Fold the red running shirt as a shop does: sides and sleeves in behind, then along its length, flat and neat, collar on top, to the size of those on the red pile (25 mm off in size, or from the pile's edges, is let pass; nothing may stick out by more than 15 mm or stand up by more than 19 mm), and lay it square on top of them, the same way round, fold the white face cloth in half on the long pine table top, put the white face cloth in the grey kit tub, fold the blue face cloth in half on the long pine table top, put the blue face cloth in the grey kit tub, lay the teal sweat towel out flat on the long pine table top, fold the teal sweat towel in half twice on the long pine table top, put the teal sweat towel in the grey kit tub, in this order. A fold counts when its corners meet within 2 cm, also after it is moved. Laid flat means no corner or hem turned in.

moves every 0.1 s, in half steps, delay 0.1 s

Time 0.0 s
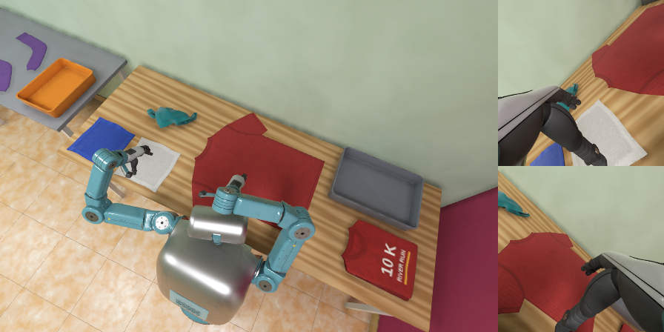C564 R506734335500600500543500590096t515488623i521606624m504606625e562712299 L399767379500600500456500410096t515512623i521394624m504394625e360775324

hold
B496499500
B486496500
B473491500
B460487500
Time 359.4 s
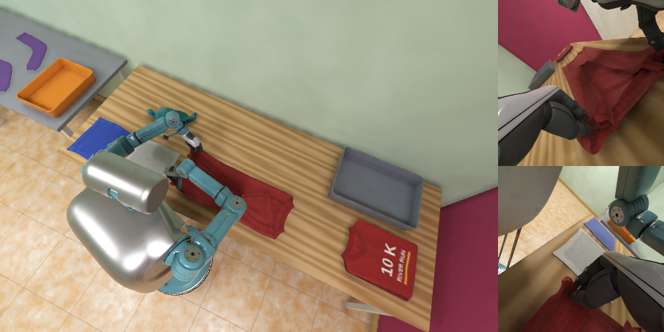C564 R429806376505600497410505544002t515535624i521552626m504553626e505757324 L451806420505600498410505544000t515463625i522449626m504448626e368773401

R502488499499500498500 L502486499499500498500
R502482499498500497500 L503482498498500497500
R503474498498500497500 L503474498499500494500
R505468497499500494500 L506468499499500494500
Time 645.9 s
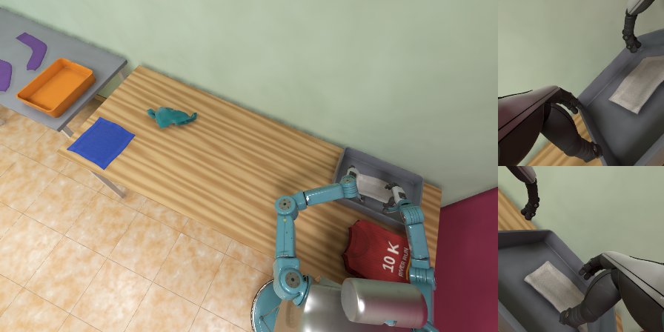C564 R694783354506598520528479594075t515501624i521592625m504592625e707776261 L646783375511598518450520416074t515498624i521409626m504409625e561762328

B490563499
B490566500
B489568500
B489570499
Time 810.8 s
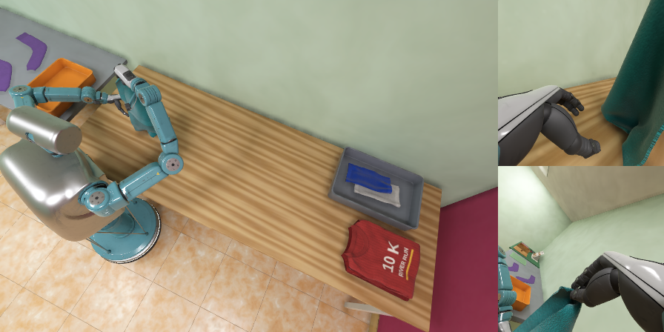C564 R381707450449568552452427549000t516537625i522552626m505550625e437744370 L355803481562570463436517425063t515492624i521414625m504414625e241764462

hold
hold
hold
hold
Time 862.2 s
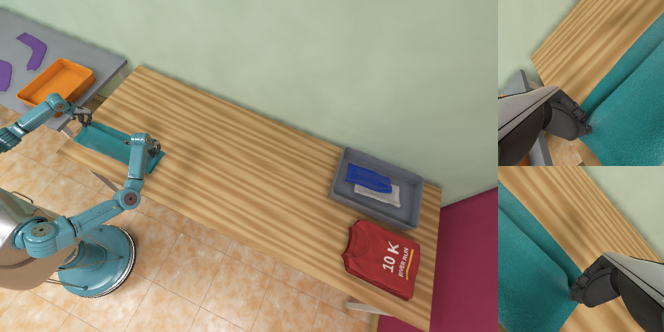C564 R395812414490595470530532590000t517535625i521550625m504549624e390769335 L294812458484595472455468417000t515463625i522450626m506450625e238769402

hold
hold
R501500502 L502500503
R504502507497500499500 L504502507
R507502515 L507502512
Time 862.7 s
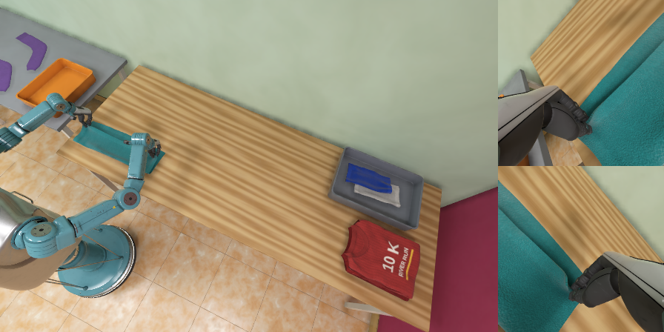C564 R395812414490595470530532590000t517535625i521550625m504549624e389769335 L294812458484595472455468417000t515463625i522450626m506450625e239769402

R509504518 L508504516498498501500
R510506520500502500500 L509506518
R512508521 L509508518
R510508520498502501500 L508508516
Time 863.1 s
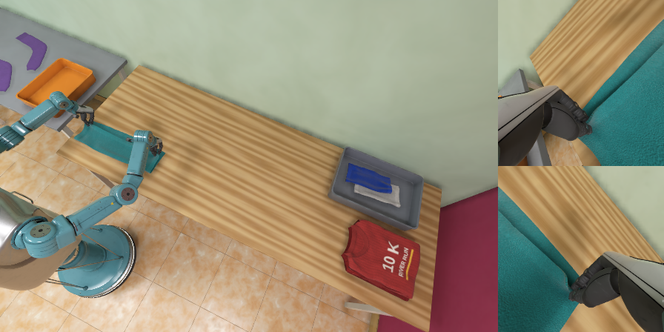C564 R397813418489594469531533589000t517535625i521550625m504549624e387766339 L296813462484594471456467417000t515463625i522450626m506450625e243766403

R509508515 L507508515500498500500
R508508514 L506508513
R508508514 L505508511
R506510510 L503510510
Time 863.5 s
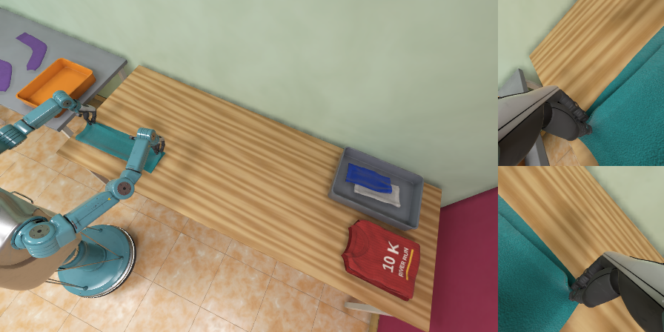C564 R399815421489594468532534589000t517535625i521550625m504549624e384762344 L297815465484594470456466416000t515463625i522450626m506450625e247764404

R505508509 L502510508
R503508505 L503506505
R502504503
L501502502
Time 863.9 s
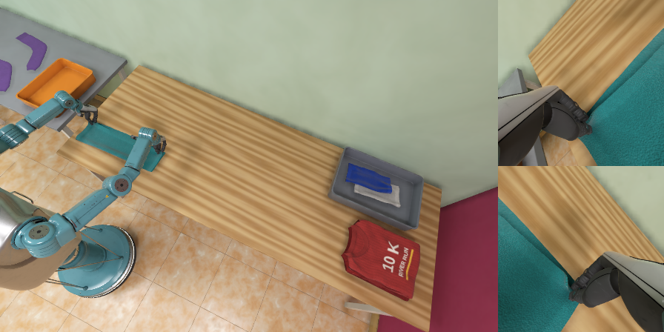C564 R400817422489594468532534589000t517535625i521550625m504549624e381759347 L298817466484594470456466416000t515463625i522450626m506450625e250762403

hold
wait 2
Rt502529488i498483492m501495497 Lt503473488i497517492m499505497
Rt500511495i500499498m500507500 Lt501492496i499497500m498491500
Rt499491499i500517501m500518501 Lt500515500i500476502m499475502
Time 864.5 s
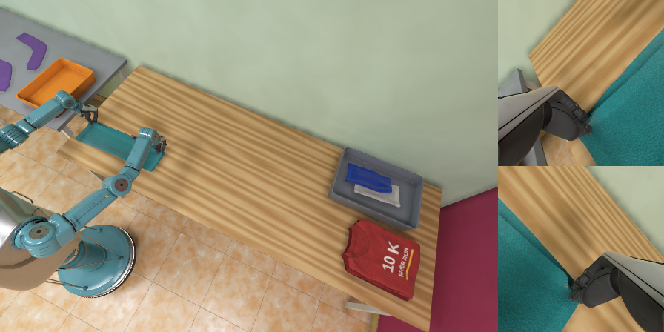C564 R400817423489594468532534589000t517535625i521550626m504550624e381759347 L298817466484594471456467416000t516463625i523450626m505449625e250762403

Rt498483499i500519500m500522501 Lt499524500i500472500m499472501
Rt499481500i499523499m500517500 Lt500526500i499476498
Rt499489500i500514499m500510500 Lt500513499i499488498m500491499
Rt500497500i500506500 Li499496499
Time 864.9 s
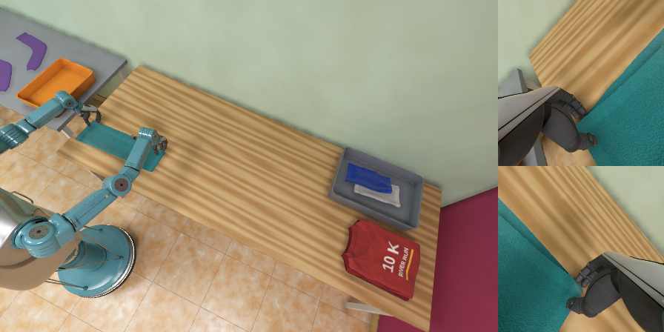C564 R400817423489594468532534589038t515519624i521572625m504572625e381759347 L298817466484594471456467416049t515485625i522422625m504421626e250762403

hold
hold
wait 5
R501500502502500499500
L499500503502500499500
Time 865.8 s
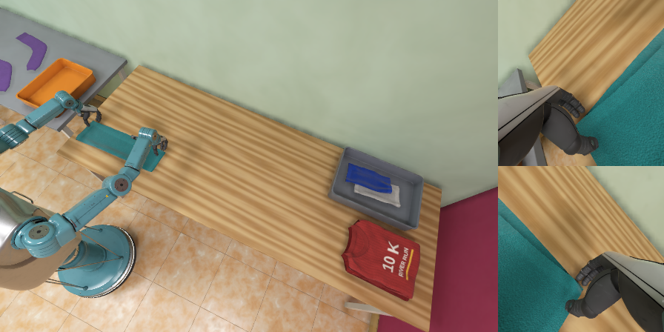C564 R400817423489594468532534589042t515518624i521575626m504575625e381759347 L298817466484594471456467416052t515487624i521420625m504420625e250762403

R501500502503500498500 L499500503503500498500
R501500502506500499500 L499500503505500497500
R501500502506500499500 L501498502506500499500
R501500502506500499500 L501498502506500499500
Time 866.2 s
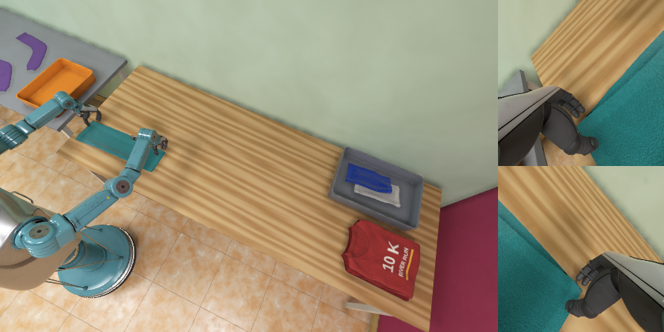C564 R400817423490595471532531590042t515518624i521575626m504575625e382761345 L298817467486595473456469416052t515487624i521420625m504420625e249763403

R502498503508500498500 L502500503507500496500
R504500502510500497500 L502500503509500495500
R502498503510500497500 L502498503509500495500
R502498503510500497500 L501498502509500495500
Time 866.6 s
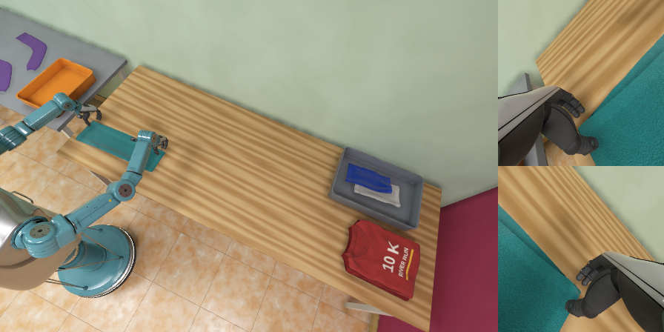C564 R401817424492597476533525591042t515518624i521575626m504575625e384764342 L298817468488597478455475414052t515487624i521420625m504420625e246766403

R502494503511500495500 L502494503510500494500
R501490502513500494500 L502490503513500494500
R501484502514500496500 L501484502513500494500
R501478502514500496500 L503478501512500493500
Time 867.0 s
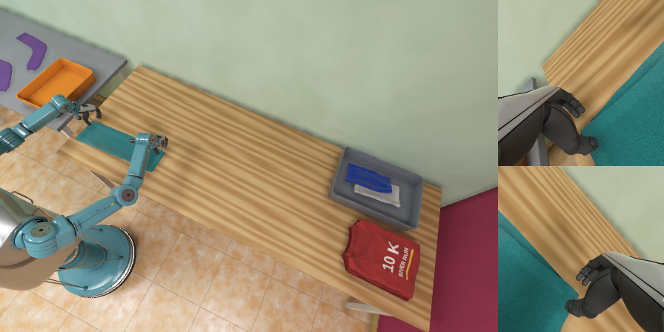C564 R401815425495599484533517593042t515518624i521575626m504575625e387767338 L299816469492599485455483412052t515487624i521420625m504420625e242769402

R500476500514500496500 L502476499512502493500e469506500
R498476497513500494500 L501474497512506493500e469504500
R498474492511500495500 L498474492512510493500
R496472486511500495500 L494474487512512493500
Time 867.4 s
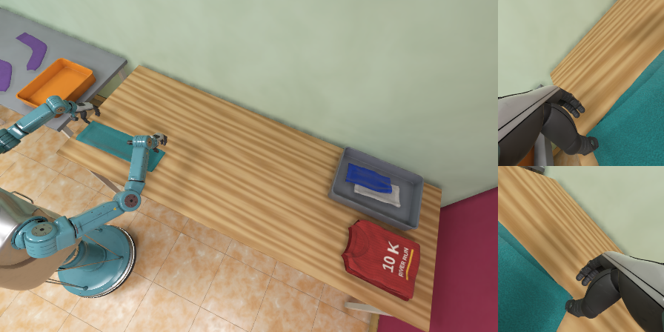C564 R401810425499600495534505594042t515518624i521575626m504575625e390771333 L299810469497600496451495413052t515487624i521420625m504420625e236771402

R496474479512500497500e527510463 L490474480510514494500
R496472474512500497500 L488472477509516492500
R494472471511500495500 L489470474509516492500
R493472469511500495500 L489472474509516492500
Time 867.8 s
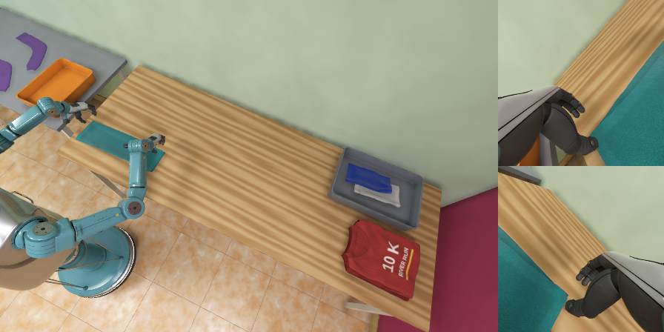C564 R401804421502600504534495594042t515518624i521575626m504575625e395773326 L298804465502600504442505418052t515487624i521420625m504420625e228773400

R495474468511500495500 L488472472509518492500
R499474468510500497500 L486476473509524492500
R500476465510500497500 L485476472506528491500
R499478463510500497500 L485476472505528492500
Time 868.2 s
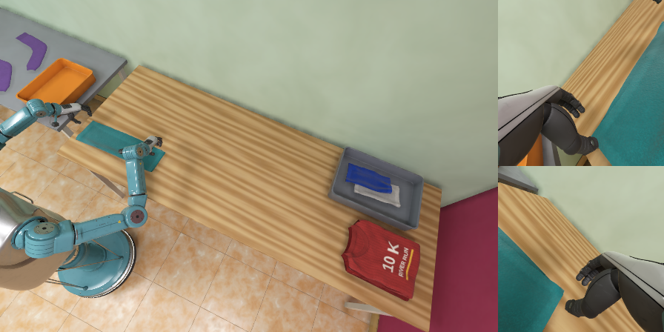C564 R400798414505599512534487593042t515518624i521575626m504575625e399775318 L295798459509599510431514429052t515487624i521420625m504420625e218774398

R500480462510500497500 L486478469505528492500
R502480464508500498500 L487480471505526492500
R503484466506500499500 L487486475506522494500
R503488470506500499500 L488486479504518495500
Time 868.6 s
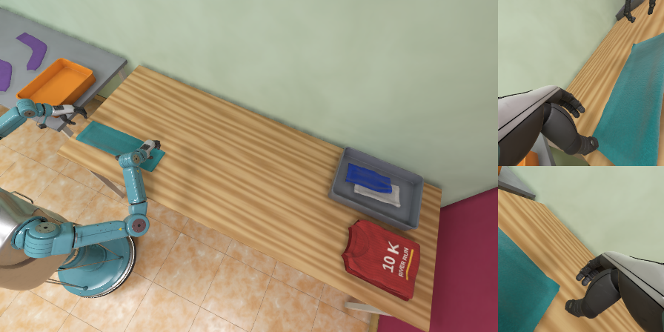C564 R400794407508598519533479592042t515518624i521575626m504575625e402776309 L293794453517598512420520444052t515487624i521420625m504420625e210774396

R502490476 L490490480502516496500
R500490481504500500500 L492492484502514496500
R501494486 L494494490501510497500
R501498490 L496496493499506498500
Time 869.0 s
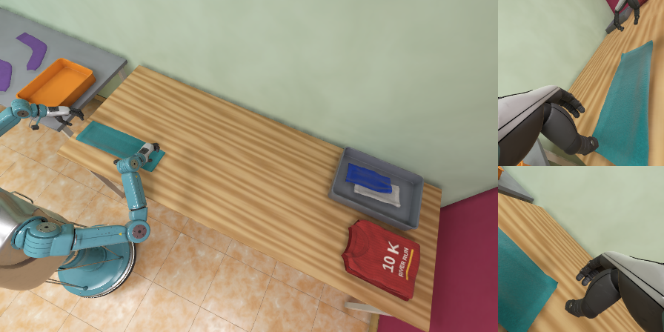C564 R401792402508597523533476591042t515518624i521575626m504575625e404776303 L291792449521597512415524454052t515487624i521420625m504420625e205773394

R501498495
hold
L500500500500500500500
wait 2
R499502503t500505500i500495500m500495500
R499506505498500501500
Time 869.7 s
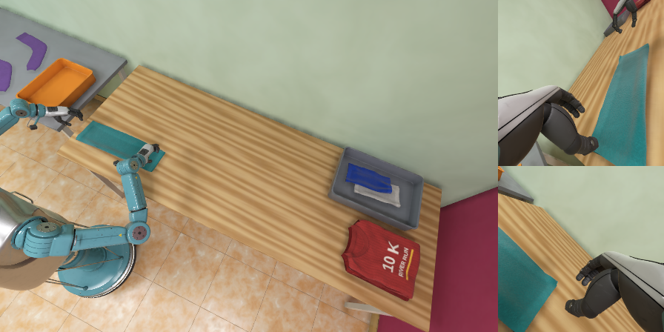C564 R401791401508597523533476591042t515518624i521575626m504575625e405776301 L291791449522597511414524455052t515487624i521420625m504420625e204773394

R496510509496500500500t500505500i500497500m500499500
R496514512492502502500t501512498i500493498m500497499
R494518518489502505500t500502500i500497500m500499500
R493524523487504506500t500498500i500501500
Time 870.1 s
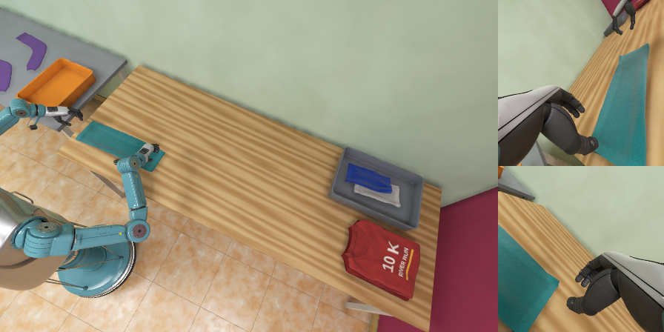C564 R400793403507598520534479592029t515526624i521569625m504571625e404776304 L291791448521597511414524455052t515487624i521420625m504420625e204773394

R493528527484504505500i500503501
R493532527483504506500
R493532527481504507500
R494534525481504507500
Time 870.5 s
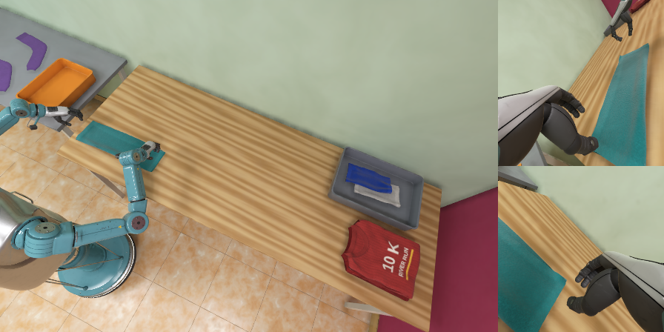C564 R399799407503600508537491593031t515524624i521570626m504570625e400776313 L291791449521597511414524455052t515487624i521420625m504420625e204773394

R499534522482504509500
R503532520484504508500
R503532517485504507500
R501532513489502505500
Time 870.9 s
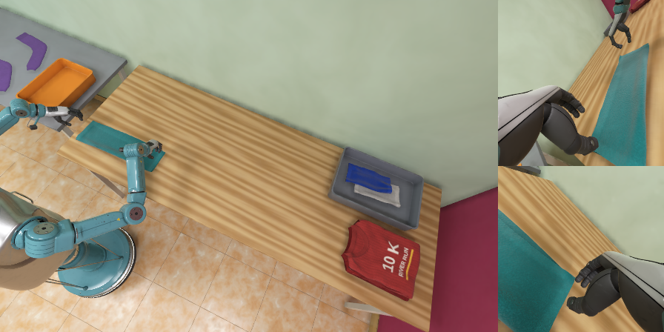C564 R398806412498600495540506592031t515524624i521570626m504570625e396775322 L291791449521597512414524455052t515487624i521420625m504420625e204773394

R503532512490500503500
R505530511490500503500
R507526515492500502500
R509522515
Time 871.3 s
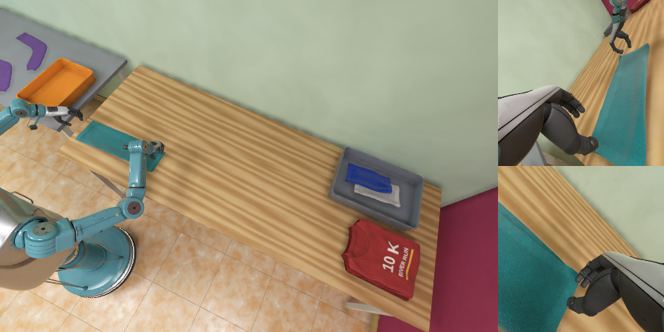C564 R398813414494599486540515590031t515524624i521570626m504570625e393774327 L291791448521597512414524455052t515487624i521420625m504420625e204773394

R510520517
R510516517
R510512517
R510508517
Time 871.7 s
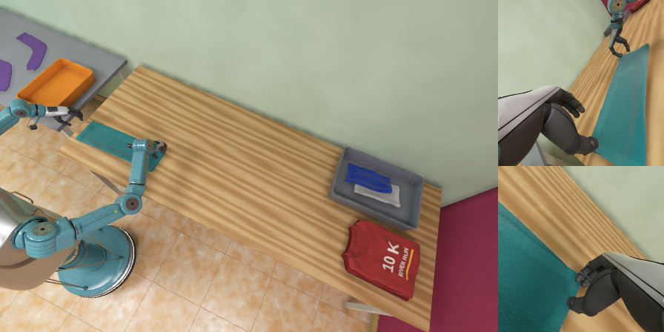C564 R400817417494599484540517590031t515524624i521570626m504570625e391773331 L291791448521597511414524455052t515487624i521420625m504420625e204773394

R511506514
R507504512
R504504507
R503504505
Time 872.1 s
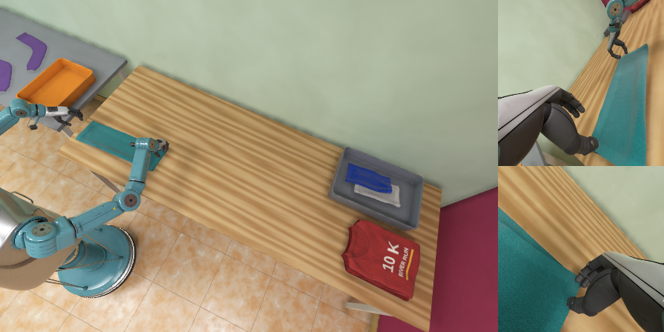C564 R402818421494599485540517590031t515524624i521570626m504570625e389771334 L291791449521597511414524455052t515487624i521420625m504420625e204773394

hold
R501502502i500501500
hold
hold
Ri500502500
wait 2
Ri500502500
